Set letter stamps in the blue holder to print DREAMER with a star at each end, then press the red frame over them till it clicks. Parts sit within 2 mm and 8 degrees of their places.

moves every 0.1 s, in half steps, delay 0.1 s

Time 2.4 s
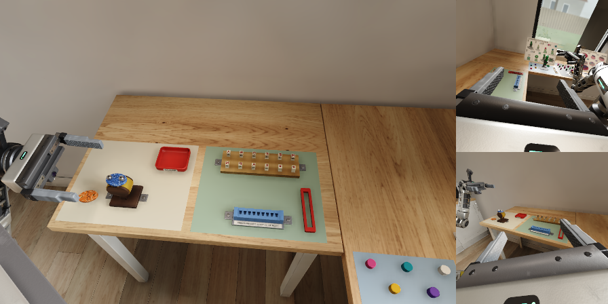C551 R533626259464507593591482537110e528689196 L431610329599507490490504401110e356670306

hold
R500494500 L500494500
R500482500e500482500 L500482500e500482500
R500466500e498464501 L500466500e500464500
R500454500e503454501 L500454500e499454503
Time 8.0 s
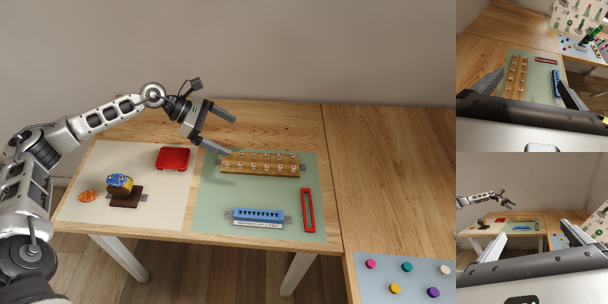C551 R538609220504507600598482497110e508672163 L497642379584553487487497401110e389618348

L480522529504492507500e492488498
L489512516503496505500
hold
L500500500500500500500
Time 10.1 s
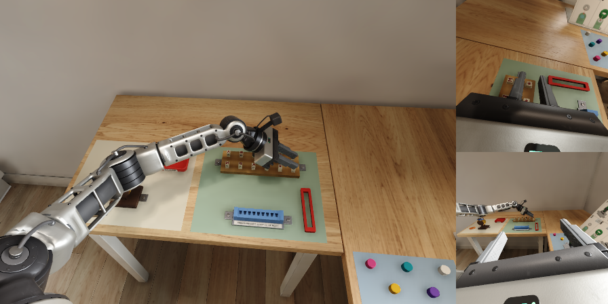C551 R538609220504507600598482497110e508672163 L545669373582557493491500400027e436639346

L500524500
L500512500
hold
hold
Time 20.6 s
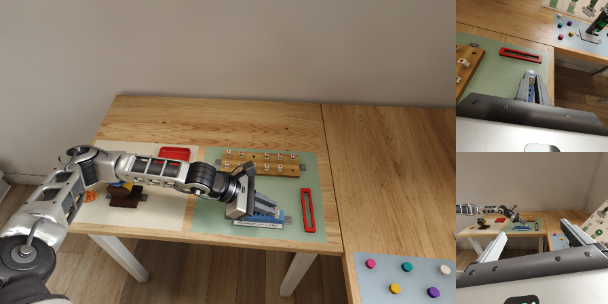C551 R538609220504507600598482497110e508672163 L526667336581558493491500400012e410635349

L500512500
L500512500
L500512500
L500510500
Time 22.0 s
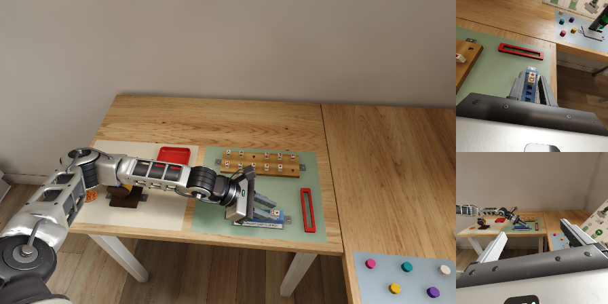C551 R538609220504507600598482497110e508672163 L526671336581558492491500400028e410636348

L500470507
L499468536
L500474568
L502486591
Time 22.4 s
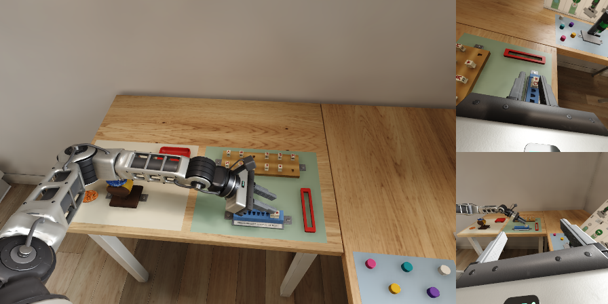C551 R538609220504507600598482497110e508672163 L526665343581558493491500400028e409633350

L500496599
L498500600
L499502597
L502508586
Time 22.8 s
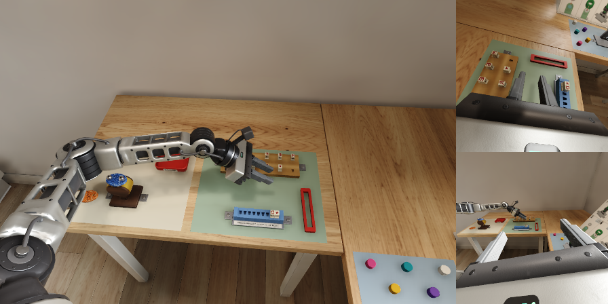C551 R538609220504507600598482497110e508672163 L526664365581558492491500400028e411632350

L499518571
L499530543
L500538519
L501534506
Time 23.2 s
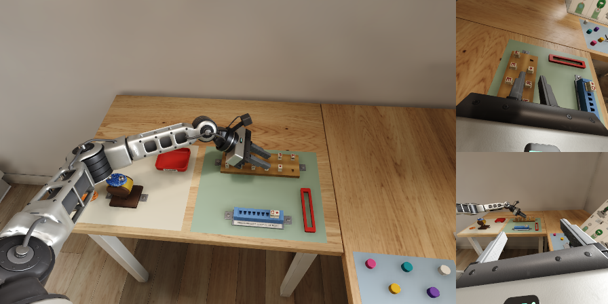C551 R538609220504507600598482497110e508672163 L525670375581558492490500400028e415635349

L501522502
hold
hold
hold
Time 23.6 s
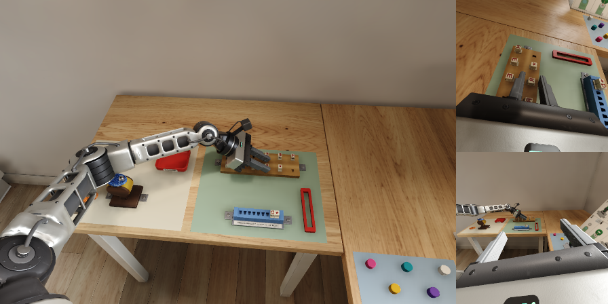C551 R538609220504507600598482497110e508672163 L526673375581558492491500400028e416636349

hold
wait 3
L500500500500500500472
hold
hold
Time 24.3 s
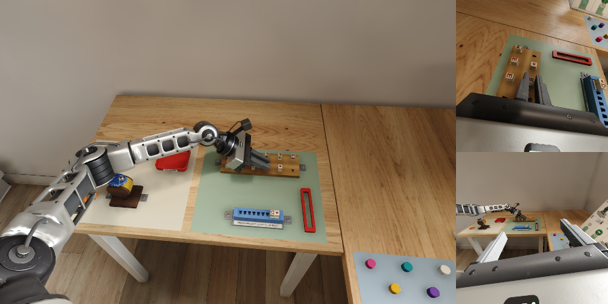C551 R538609220504507600598482497110e508672163 L526673375581558492491500400012e416636349

hold
L500492500
L500478500
L498456489
L498438471
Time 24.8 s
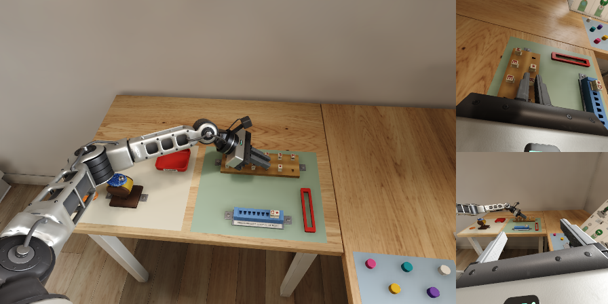C551 R538609220504507600598482497110e508672163 L525668374581558492491500400012e415634350

L497444446
L495472416
L493494398
L493502394
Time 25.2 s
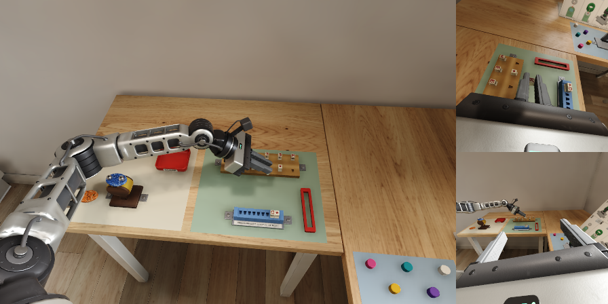C551 R538609220504507600598482497110e508672163 L524661358581558493491501400012e409629351

L493502401
L492502411
L496508432
L499520456
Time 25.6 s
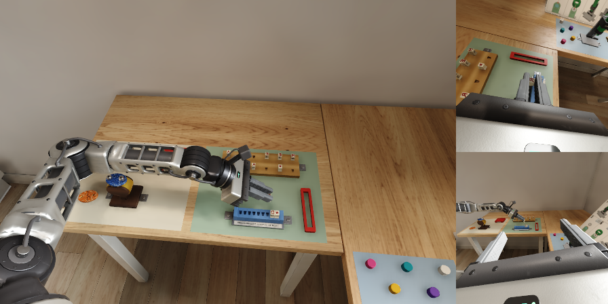C551 R538609220504507600598482497110e508672163 L523661339581558493491500400012e407630350

L500526477
L499522491
L499516498
hold
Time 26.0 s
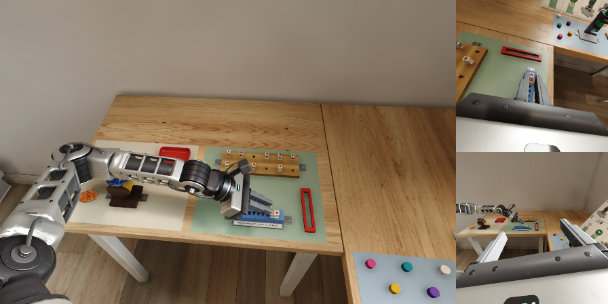C551 R538609220504507600598482497110e508672163 L523666336581558492491500400012e407633349

L500502500
hold
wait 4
L500504500
L500506500
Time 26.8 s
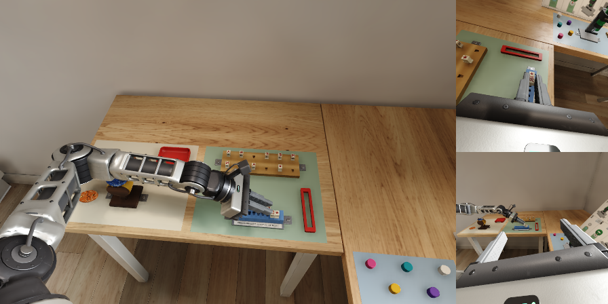C551 R538609220504507600598482497110e508672163 L523667336581558493491500400012e407633349

L500510500
L500510500
L500510500
L500510500
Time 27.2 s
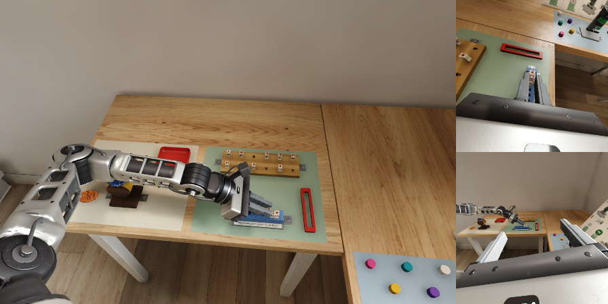C551 R538609220504507600598482497110e508672163 L523669336581558492491500400012e407634349

L500512500
L500512500
hold
hold
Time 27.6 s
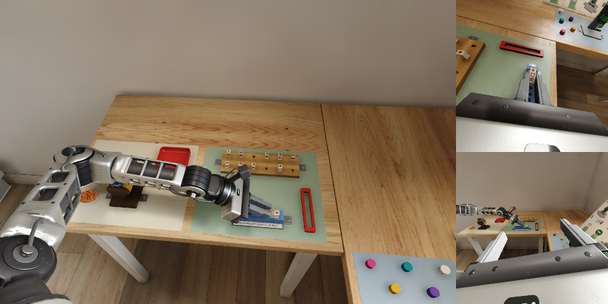C551 R538609220504507600598482497110e508672163 L523671336581558493491500400012e407634349

L500502500501500502516
hold
hold
hold
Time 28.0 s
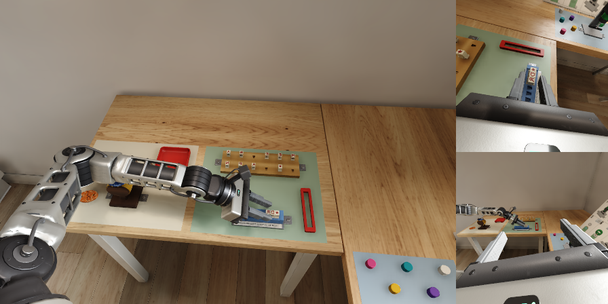C551 R538609220504507600598482497110e508672163 L523671336581558493491501400028e407635349

L500496500
L500484500
L501470506e501482506
L510470536
L519476568499500498500
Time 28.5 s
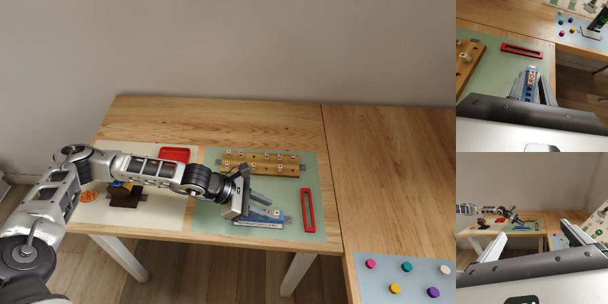C551 R538609220504507600598482497110e508672163 L523667337581558493491501400028e408632350

L523486587
L526494595
L528498598501500497500
L528500598
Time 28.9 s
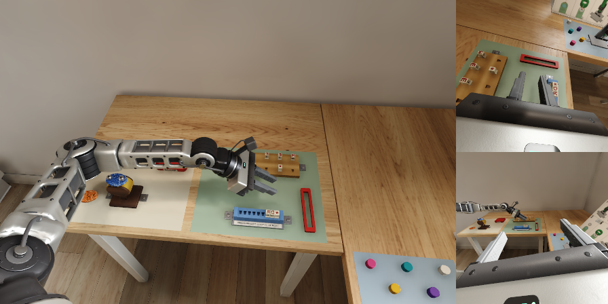C551 R538609220504507600598482497110e508672163 L529664357581558492491500400028e413631351

L527500596
L527500594
L524510584
L518520571501498497500
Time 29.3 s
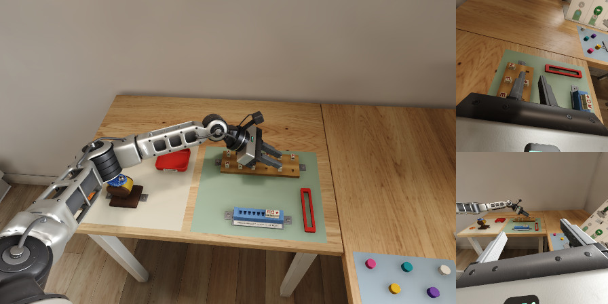C551 R538609220504507600598482497110e508672163 L534664377582557492490500400028e426633350

L510532546
L504540521
L501534506501500502500
L499522503
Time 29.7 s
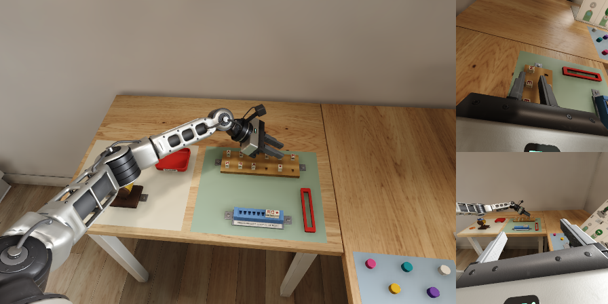C551 R538609220504507600598482497110e508672163 L537671385583556492491500400028e433636348

L500512500
L500504500
hold
hold
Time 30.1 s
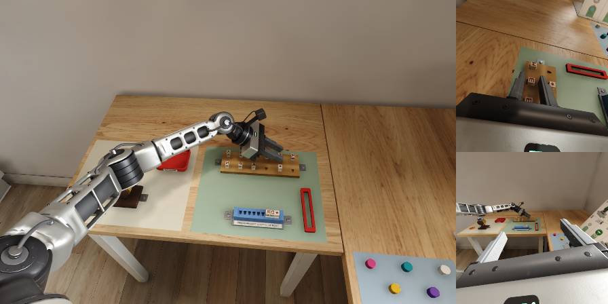C551 R538609220504507600598482497110e508672163 L536673385582556492491500400028e433636347

hold
hold
hold
L500500500500500500472
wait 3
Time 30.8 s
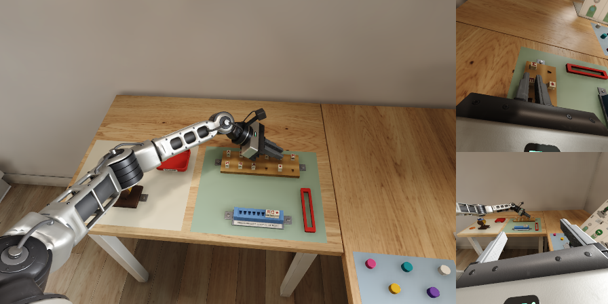C551 R538609220504507600598482497110e508672163 L536673385582556492491500400012e433636347

L500492500
L500476500
L496456490
L490440473
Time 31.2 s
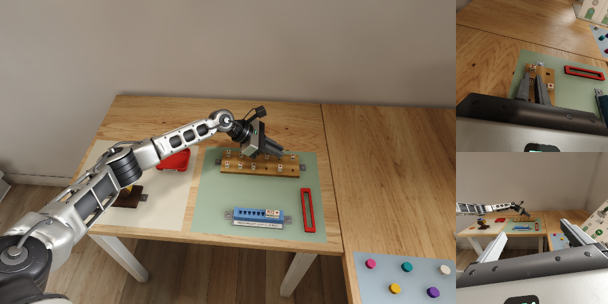C551 R538609220504507600598482497110e508672163 L536668384582556492491500400012e431634349

L482446448
L473472418
L467494401
L463500396
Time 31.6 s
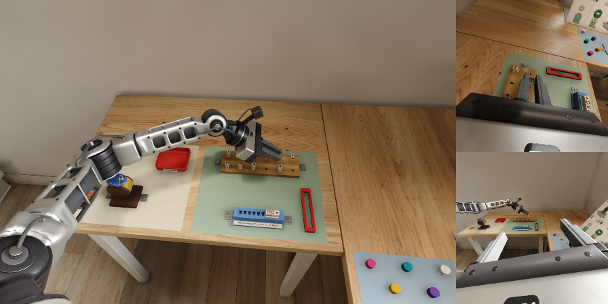C551 R538609220504507600598482498110e508672163 L531661369582556493491501400012e417631351

L465500395
L466500396
L469500404
L472502416
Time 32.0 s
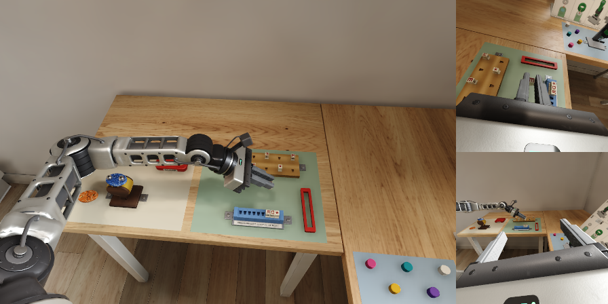C551 R538609220504507600598482497110e508672163 L523661347582556493491501400012e406628351

L478510434
L487520456
L492524476
L496522490
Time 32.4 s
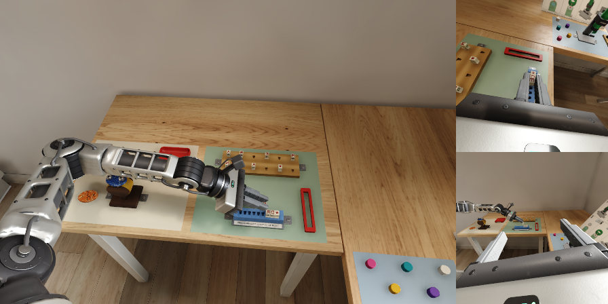C551 R538609220504507600598482497110e508672163 L520664336582556492491500400012e403629350

L499516498
hold
hold
hold
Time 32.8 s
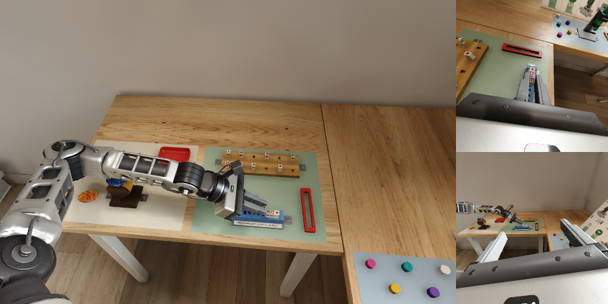C551 R538609220504507600598482497110e508672163 L520667336582556492491500400012e403630349

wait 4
L502504499
L502506499
L500508500
L500510500
